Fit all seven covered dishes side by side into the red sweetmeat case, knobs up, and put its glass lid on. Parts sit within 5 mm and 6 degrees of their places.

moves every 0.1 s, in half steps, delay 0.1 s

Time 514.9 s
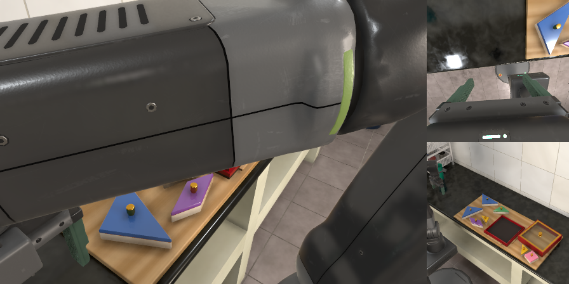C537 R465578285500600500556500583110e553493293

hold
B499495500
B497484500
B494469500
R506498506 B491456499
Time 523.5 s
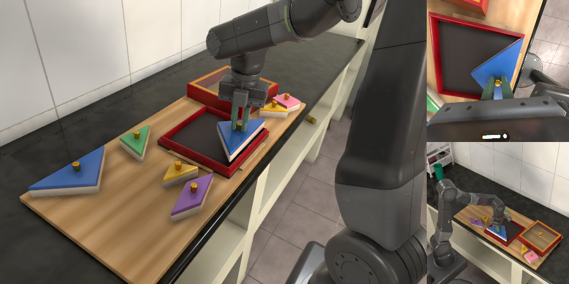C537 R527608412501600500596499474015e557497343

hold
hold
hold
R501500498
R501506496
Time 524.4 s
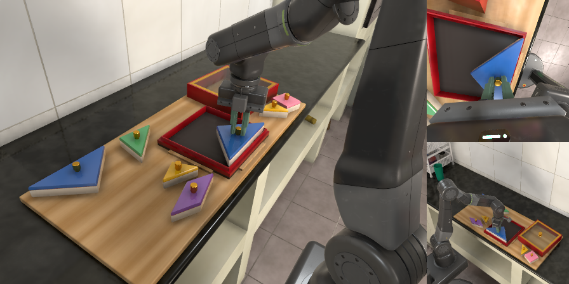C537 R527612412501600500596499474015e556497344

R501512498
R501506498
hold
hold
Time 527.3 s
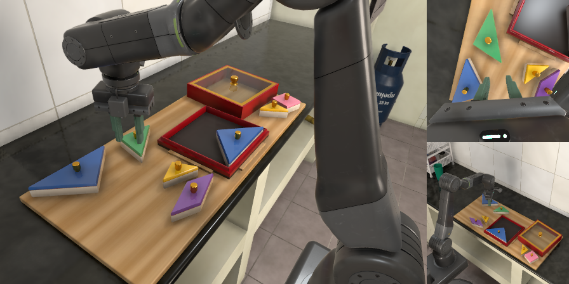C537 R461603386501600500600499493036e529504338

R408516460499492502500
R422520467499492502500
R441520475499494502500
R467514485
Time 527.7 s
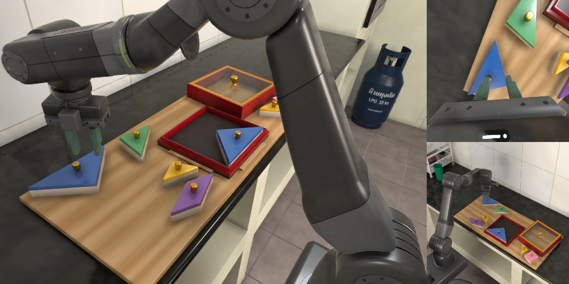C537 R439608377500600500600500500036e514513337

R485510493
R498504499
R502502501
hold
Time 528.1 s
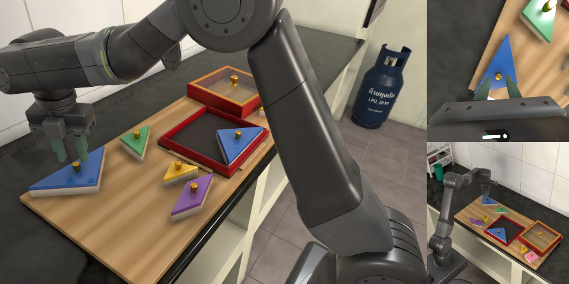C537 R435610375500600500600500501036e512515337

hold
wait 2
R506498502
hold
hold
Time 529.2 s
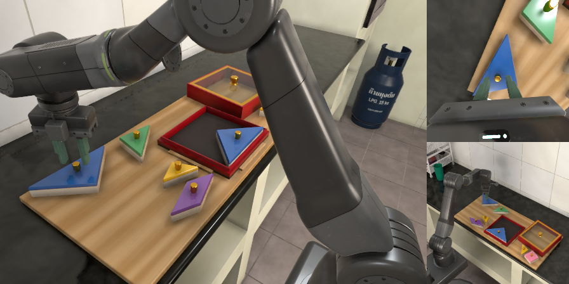C537 R436612376500600500600500501036e511515337

R502516501
R504508499
hold
hold
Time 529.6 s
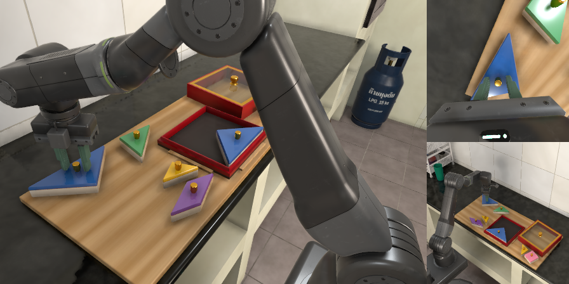C537 R436616376500600500600500501036e510516338

hold
R502498501500500500464
hold
hold
hold
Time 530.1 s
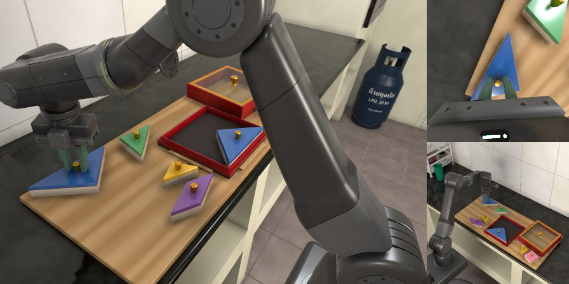C537 R436616376500600500600500501015e510516338

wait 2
R503492499502498501500
R504482501
R515466505500492500500
R531448514500482500500
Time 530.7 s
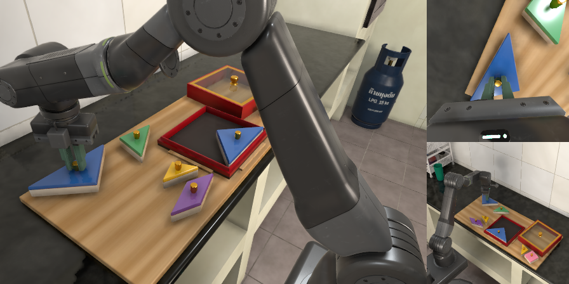C537 R436614376500600501600500502015e512515337

R552440523500468500500
R570444531500452500500
R583456537500444500500
R588466541500440500500
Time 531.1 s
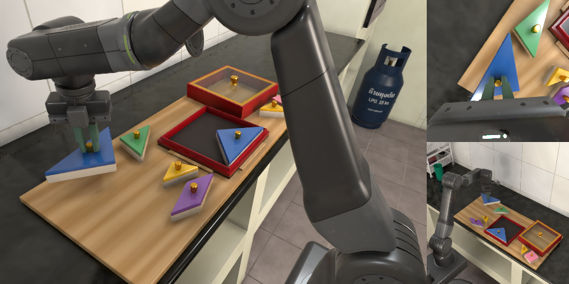C537 R446604380500600500597500526015e520509337

R592474542501438498500
R594480542501438498500
R594486540501436498500
R594490540501436498500
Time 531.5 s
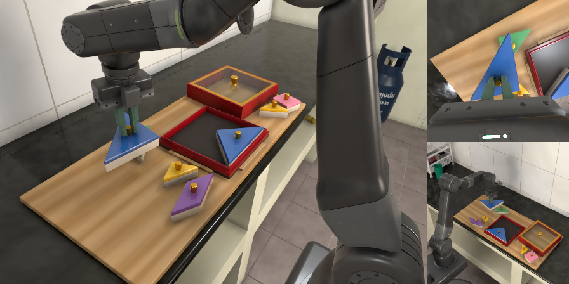C537 R466598390500600500575500566015e534502339

R594496542500436500500
R594502542500436500500
R592508542501438498500
R587514538503442499500
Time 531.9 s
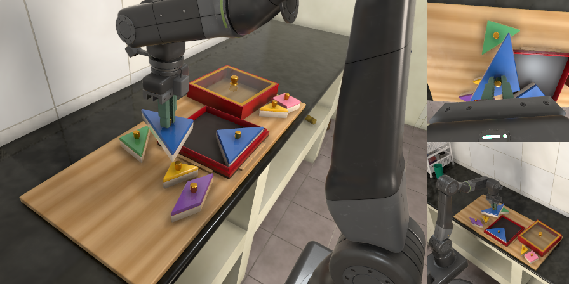C537 R486598399499600500535500594015e545499339

R572522531501452498500
R552524521501464498500
R532522512500476500500
R515516505
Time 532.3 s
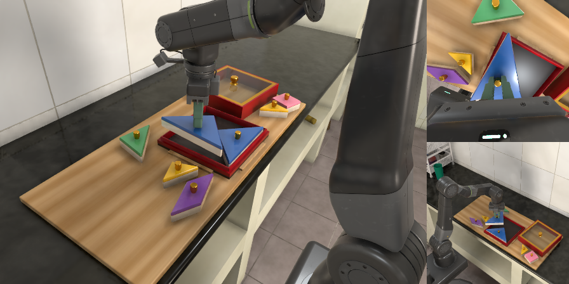C537 R503604406500600500496500600015e550498342

R504510501
hold
hold
hold
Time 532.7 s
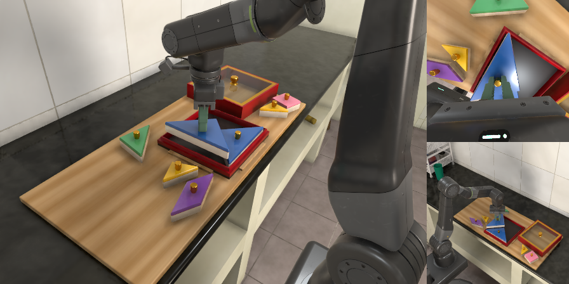C537 R503606407500600500494500600015e549498343

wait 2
R501496496
hold
R501498496
R501498498500498500500
hold
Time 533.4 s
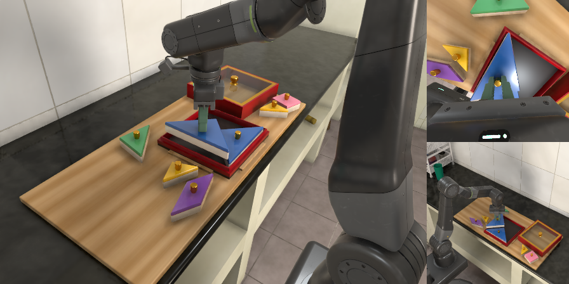C537 R503606407500600500494500600015e549498343

R501498498
R501502496
R501506496
R503510499
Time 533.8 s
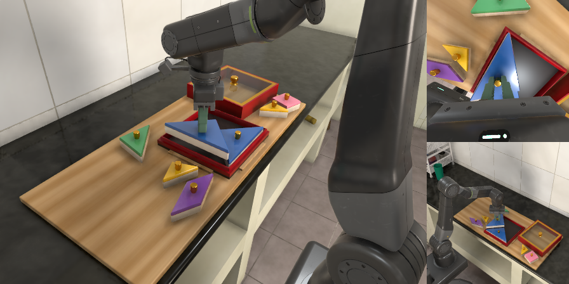C537 R503606407500600500493500600015e549498343

R503516499
R501520498
R501520498
R503520499
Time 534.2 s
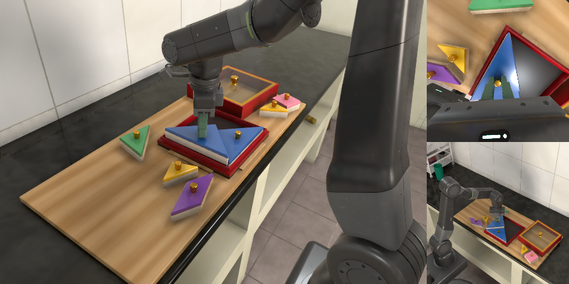C537 R503611407500600500493500600015e547499344

R503516499
R501510498
R501506498
hold
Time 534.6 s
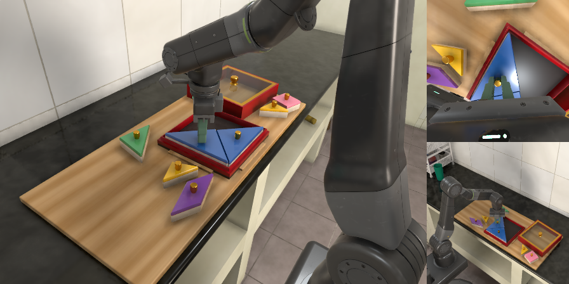C537 R503614407500600500493500600015e546500346

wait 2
R503498499500500500521
hold
R501498498
hold
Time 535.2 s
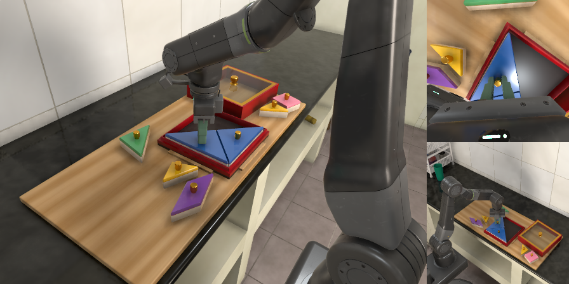C537 R503614407500600500493500600027e546500346

hold
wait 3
R492490498
R480482498
R456476501
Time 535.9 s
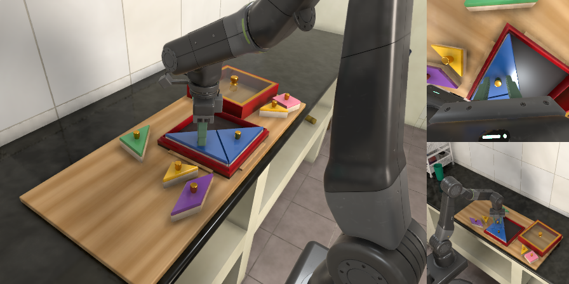C537 R502613407500600500493500600036e545500345

R430476503
R409478502
R399482501
R396488503
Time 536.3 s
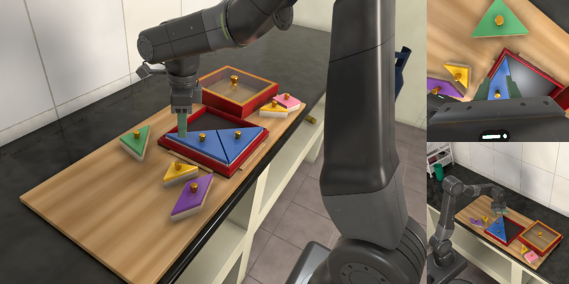C537 R488609407500600500493500600036e539502347

R401494502
R415504502
R437510501
R465512499501500503500
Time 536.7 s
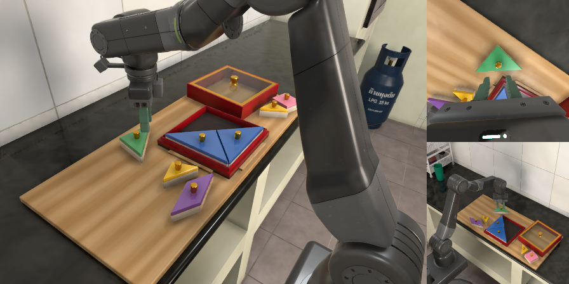C537 R466608408501600500493500600036e526509350

R487510500
R500506500
hold
hold
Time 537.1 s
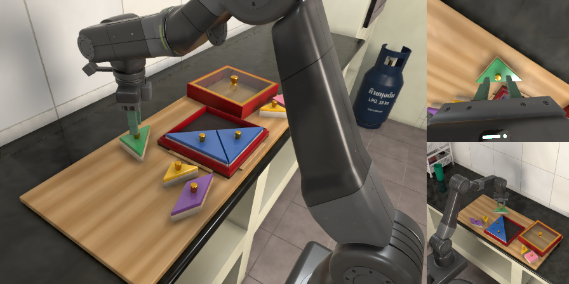C537 R461610408500600500493500600036e523511351

hold
R503510499
R502520501
R502524501
R502524501
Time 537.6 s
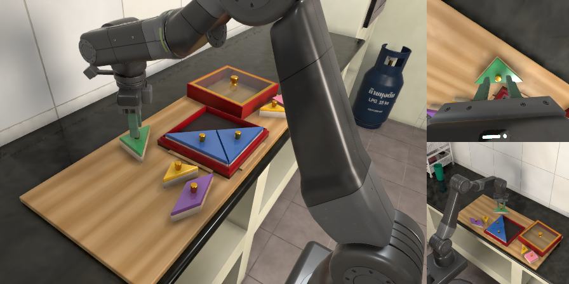C537 R462613408500600500493500600036e522512352

R503516499
R501508498
hold
hold
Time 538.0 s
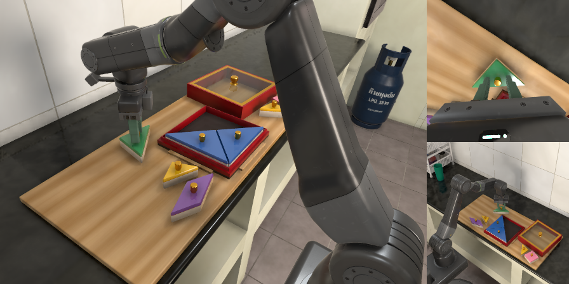C537 R461617409500600500493500600036e521513352

hold
R503498499500500500464
hold
hold
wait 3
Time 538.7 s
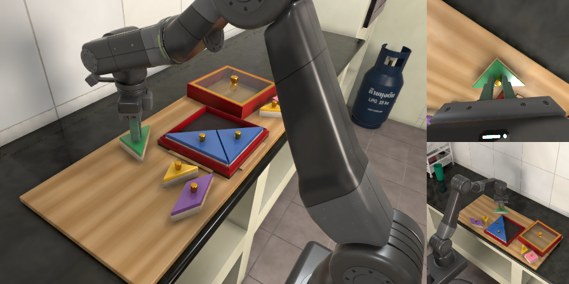C537 R462617408500600500493500600015e521513352

R503492499
R503478499
R509460505500506500500
R524444518500518500500
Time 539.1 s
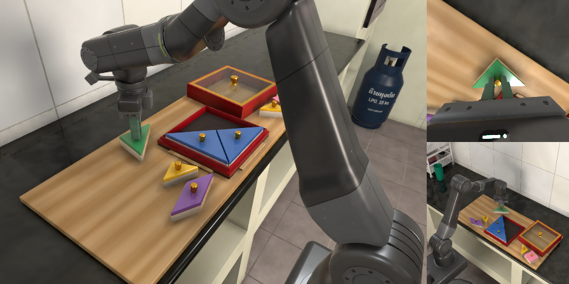C537 R462615408500600500493500600015e522513352

R544440533500536500500
R566446548500556500500
R579458561500568500500
R586470565500574500500
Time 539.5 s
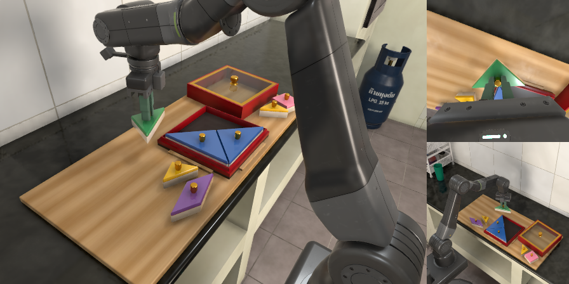C537 R471603415500600500520500598015e529509353

R588480566500574500500
R588488566501574498500
R586498565501574498500
R582508564500572500500
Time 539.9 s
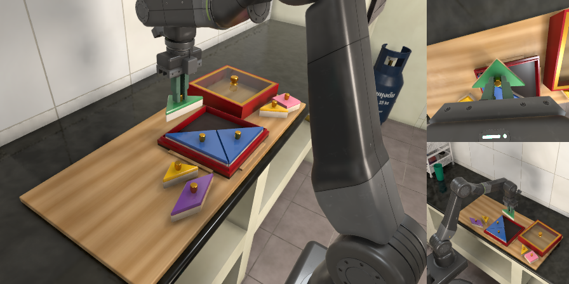C537 R490599430500600500570500572015e537507358

R573518555500562500500
R554526540503548499500
R534526524503530499500
R517520507500514500500
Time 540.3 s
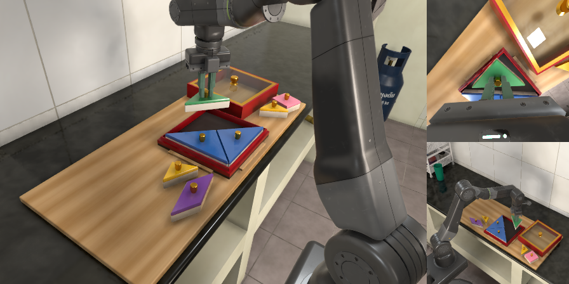C537 R505603443500600500595500532015e541509365

R504510499
R501502498
hold
hold
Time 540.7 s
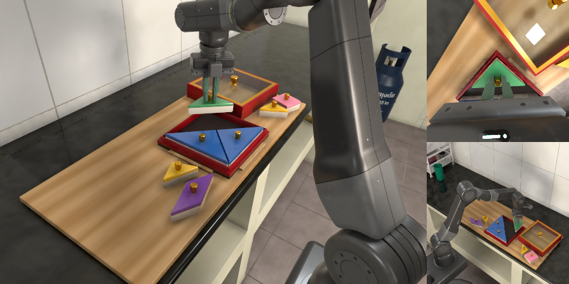C537 R507606444500600500597500526015e541510367

R500500494
R501506492
R500512494
R499516497
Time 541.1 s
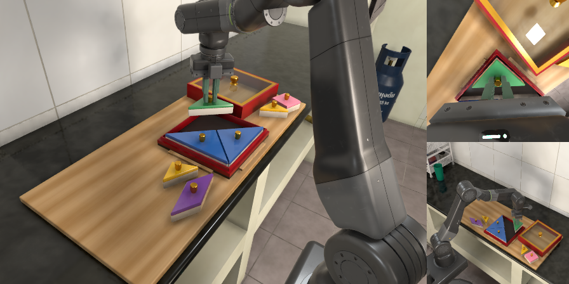C537 R507608444500600500597500526015e541510367

R501520498
R501522496
R501520496
R501518498
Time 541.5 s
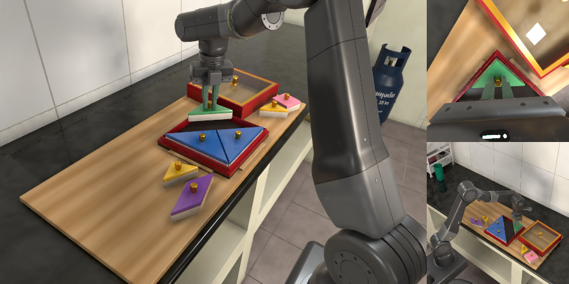C537 R507613444500600500597500526015e540511368

R501512498
R501506498
hold
hold
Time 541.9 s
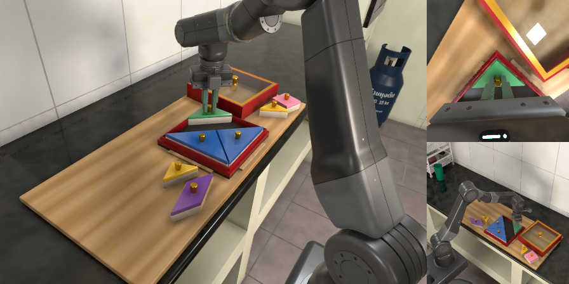C537 R507615444500600500597500526015e540511369

R501500498500500500521
hold
hold
hold
hold
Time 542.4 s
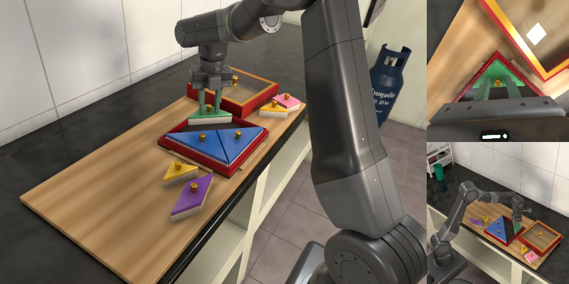C537 R507615444500600500597500526036e540512369

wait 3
R501486496
R500472494
R498458479
R498452455
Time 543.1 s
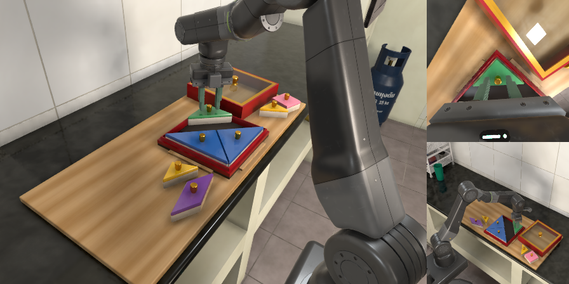C537 R507612443500600500597500526036e540511368

R496458427
R496470406
R493480397
R494488395
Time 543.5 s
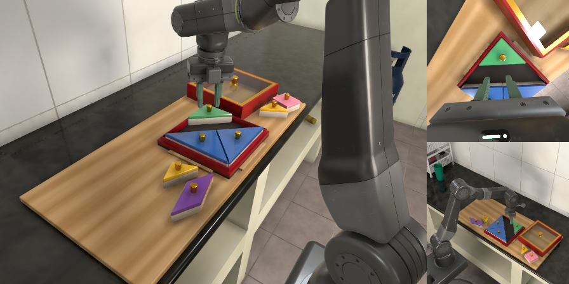C537 R506603426500600500597500526036e546502352

R494494393
R494498393
R494502393
R494504395
